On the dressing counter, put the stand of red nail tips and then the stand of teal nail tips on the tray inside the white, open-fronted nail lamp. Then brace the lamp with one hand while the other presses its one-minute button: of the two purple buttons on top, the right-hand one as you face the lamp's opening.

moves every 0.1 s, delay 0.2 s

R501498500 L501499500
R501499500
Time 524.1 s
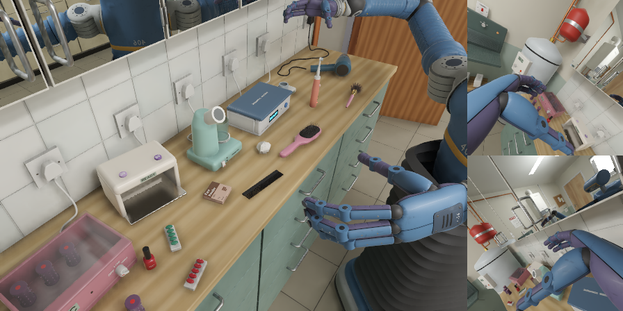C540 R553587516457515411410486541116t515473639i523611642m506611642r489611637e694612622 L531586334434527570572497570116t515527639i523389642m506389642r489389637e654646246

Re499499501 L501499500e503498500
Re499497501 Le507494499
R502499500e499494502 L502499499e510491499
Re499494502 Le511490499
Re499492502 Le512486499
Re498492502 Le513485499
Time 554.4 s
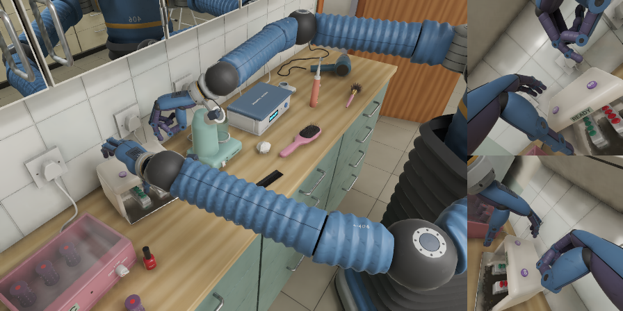C540 R443638433463593493407463499000t525549593i515545642m506534584r492532570e554601541 L424649411461585536563553444116t515527639i523389643m506389642r489389637e570622328

Rt499500500i498499499
Rt499500500i498499499
Rm500500499
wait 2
L499506502
R501499499 L496516504
R497505499 L494522506
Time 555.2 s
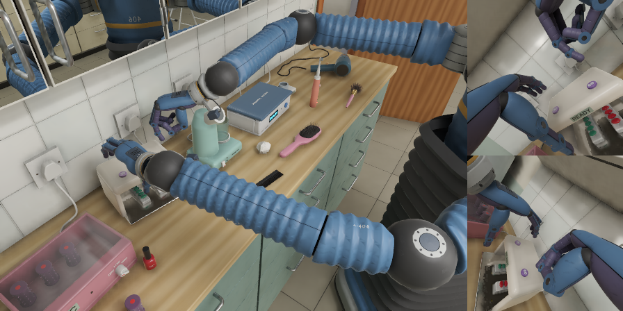C540 R443638433463593493407463499000t522547591i516542640m507534581r492532570e554601541 L424650411460585536563553444116t515527639i523389643m506389642r489389637e570622328

R494511499 L494521505
R493514498500501500500 L496518504
R493513498 L499514501
R494512498 L501510501
R495511498 L502507499
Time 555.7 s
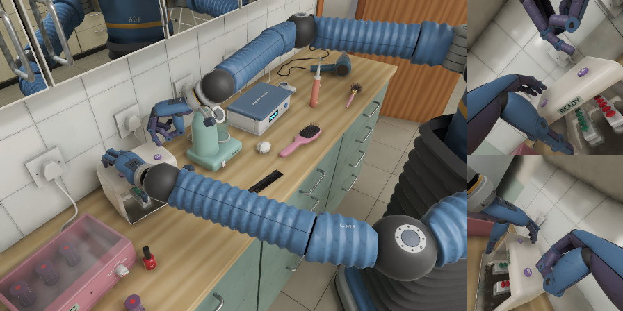C540 R440644433463593493407463499000t522547591i516542640m507534581r492532570e554603540 L420661414461585536563553444116t515527639i523389643m506389642r489388637e569629336

R497506498t499500500 L502502499
L502500499499500500500
hold
Li499502500m499501501
Lm499502501
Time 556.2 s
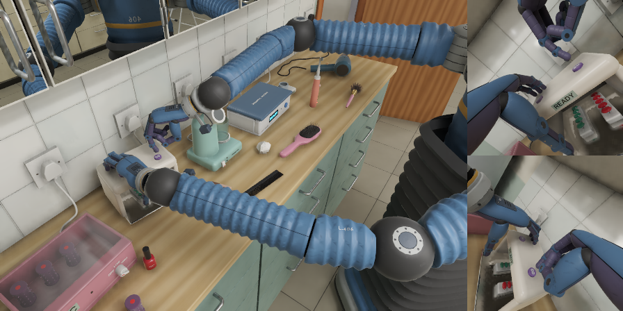C540 R438648433463593493407463500000t522547591i516542640m507534581r492532570e553605538 L420664414460585536563553443116t515527639i523388642m506388642r489388637e569632337

R501501500
R501507500
R501510501
R501509500 Li500502501
R501508500 Li500503501m500503500
R501507499500499500500
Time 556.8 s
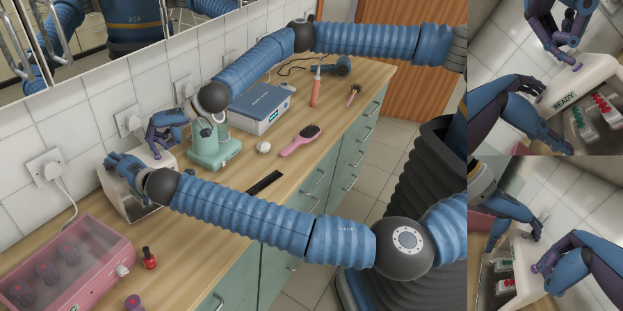C540 R438652433463593493407463500000t522547591i516542640m507534581r492532570e553607538 L420664414460585536563553443116t515527639i523388642m506388642r489388637e569632337

R501506499i498500500
hold
Lm500503501
Ri498500501
Li500503501
Ri498499501
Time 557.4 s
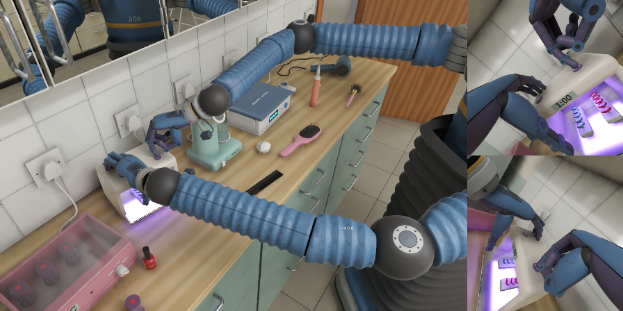C540 R438653433463592492407463499000t522547591i515543641m507534581r492532570e553608538 L420664414460585535563553443116t515527639i523388642m506388642r489388637e569632338

Li500504501
hold
Ri498498501 Lm500504500
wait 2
Lm501504501
Li501504501
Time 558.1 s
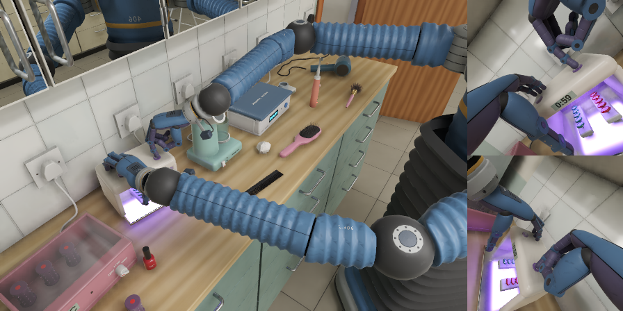C540 R438653433463592492407462499000t522547591i515543643m507534581r492532570e553608538 L420664414460585535563553444116t515527639i523389642m505389642r489388637e569632338

hold
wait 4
Ri499497498
hold
R502502499i499496498
R503490499i499495498
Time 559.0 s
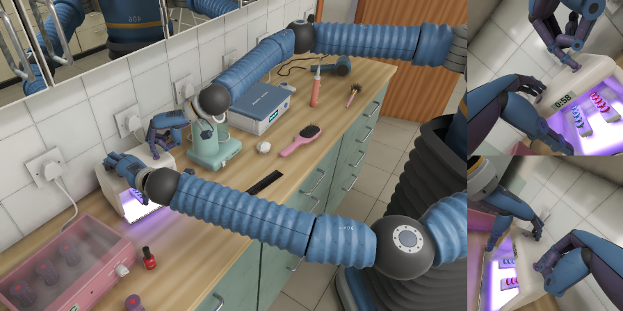C540 R438653433462592492407462499000t522547591i515544643m507534581r492532570e553608538 L420664414460584535563553444116t515527639i523389642m506389642r489388637e569632338

R509477500
R521468502i499497498
R533467505i498502500 L504495498i499503500e498495505
R541471507i498503500 L505482497
R544473506 L512472493m500503500
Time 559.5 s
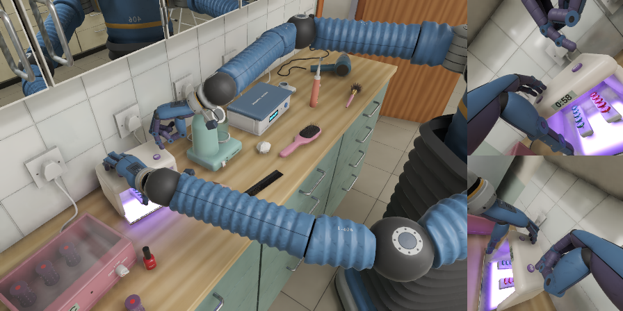C540 R444644434463593493407463499000t522547591i516540641m507534581r492532570e554604541 L420664414460584536563554444116t515527639i524390642m507389642r489388637e569632337

R545474506 L528473486i500498500m500498500
R544475505i498500499 L541480476i500497500e520489446
R543475504 L547485473m500497500e525489443
R539478505i498501500 L549489473e527491447
R529484505 L548490474e528492452
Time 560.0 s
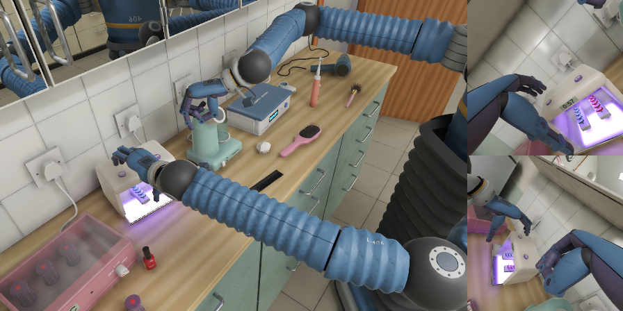C540 R467631437463592492407462499000t522547591i516542641m507534581r492532570e560598553 L433653407460585535563553443116t515527639i523390642m506390643r489388637e574624320

R519489503 L543491477
R509494502 L534492483
L523495489
L511497495
hold
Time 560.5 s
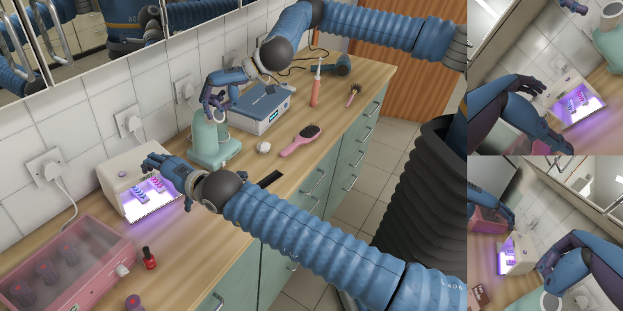C540 R478625439463593493407463499000t522547591i516542641m507534581r492532570e563594560 L452650395460585535563553443116t515527639i523389642m506389643r489388637e588618294

hold
hold
hold
L502498500
L502498501
R502498501
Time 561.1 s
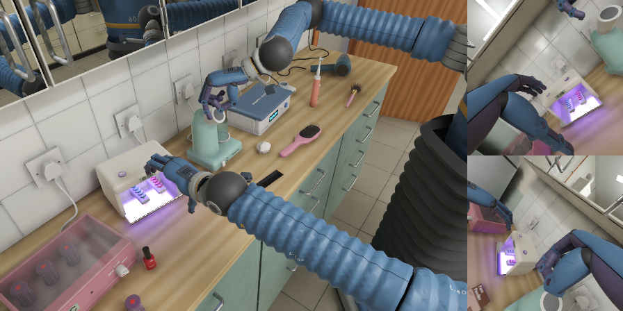C540 R478625439463593493407463499000t522547591i516542641m507534581r492532570e563594559 L455649394461585535563553443116t515527639i523389642m506389643r489388637e590617291

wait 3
Ri498499499
Rt500500506i497506501m500500502r500499501
Rt499493528i497522505m499504519r499500509 L501498501
Rt496466548i499550505m498523545r498507537
Rt494437540i505559499m497559553r497548562
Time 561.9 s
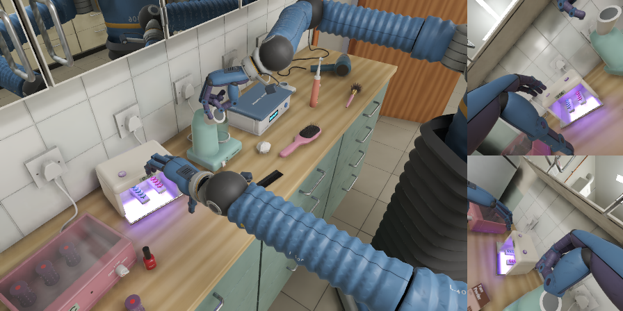C540 R478625439463593493407463499000t522547592i515543641m507534582r492532571e563594560 L455649394461585535563553443116t515527639i523389642m506389643r489388637e590617291

Rt495438516i504538497m499561535r499577551
Rt498465500i502520496m501539512r500558523 L502498500
Rt500487497i504508498m502522501r501525502
Rt500495498m502513500r500512499
Ri503501500
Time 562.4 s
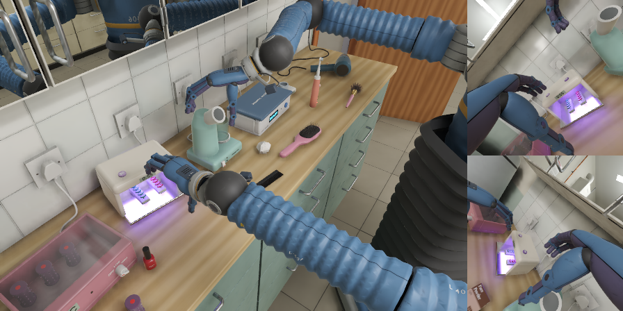C540 R478625439463593493407463499109t515478641i517607643m504598642r489599639e563594560 L455649394461585535563553443116t515527639i523389642m506389643r489388637e590617291

hold
Ri501499500
hold
Ri501500500
hold
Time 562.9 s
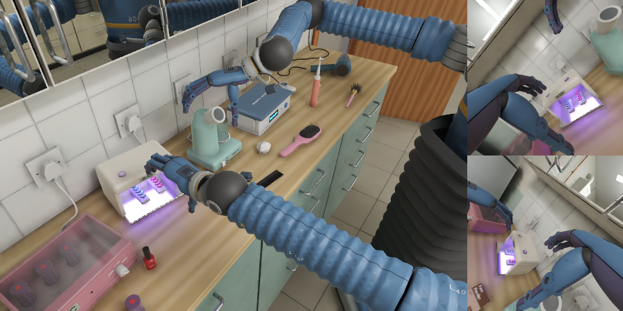C540 R478625439463593493407463499116t515473639i522611642m506611642r489611638e563594560 L455649394461585535563553443116t515527639i523389642m506389643r489388637e590617291

hold
hold
hold
hold
hold
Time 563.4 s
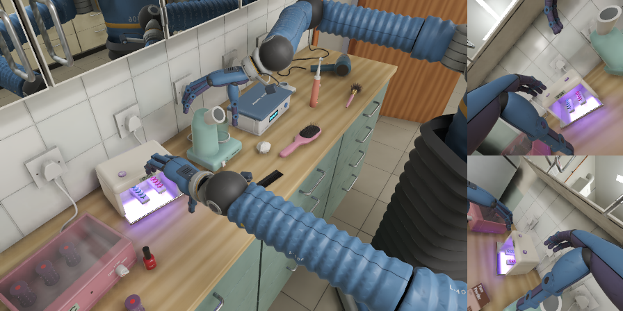C540 R478625439463593493407463499116t515473639i523611642m506611642r489611638e563594560 L455649394461585535563553443116t515527639i523389642m506389643r489388637e590617291

hold
hold
hold
hold
hold
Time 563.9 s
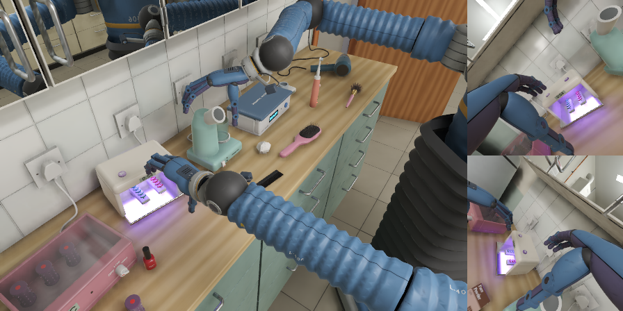C540 R478625439463593493407463499116t515473639i523611642m506611642r489611638e563594560 L455649394461585535563553443116t515527639i523389642m506389643r489388637e590617291

hold
hold
hold
hold
hold
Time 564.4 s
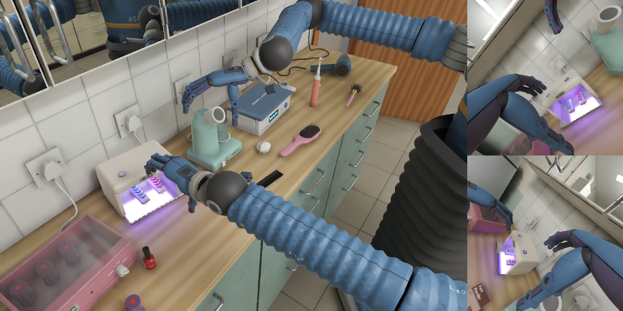C540 R478625439463593493407463499116t515473639i523611642m506611642r489611638e563594560 L455649394461585535563553443116t515527639i523389642m506389643r489388637e590617291

done
